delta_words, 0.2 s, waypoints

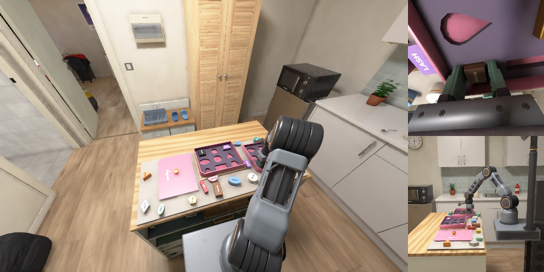R 339 645 481, 0 100 0, 97 0 23, 38. Base. Camera 1581, 0 66 75, 100 0 0

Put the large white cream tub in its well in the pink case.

R up 17 B500500500
